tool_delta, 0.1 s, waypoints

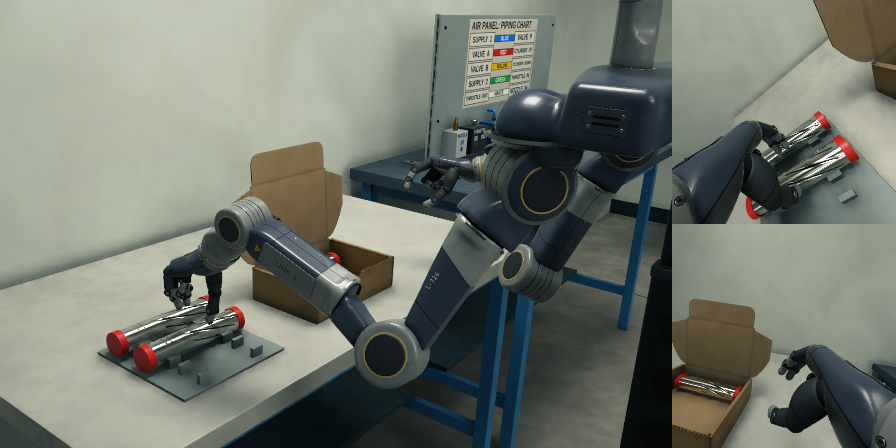R 202 422 1533, -67 73 -14, -63 -46 63, 46, tips 15 16 124, 23 77 125, 6 77 125, -10 40 66, -22 39 59. L -226 529 1122, -8 99 7, 78 11 -62, 54, tips 15 -12 124, 24 -81 125, 7 -81 125, -10 -40 66, -21 -39 59. Base. Camera 610, 1 31 95, 100 -4 0

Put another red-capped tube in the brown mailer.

R499500500501499500501t500500500i500501500m500500500r500500500l500500498 L484500504500500500500t500500500i500500500m500500500r500500500l500500500 B500501500
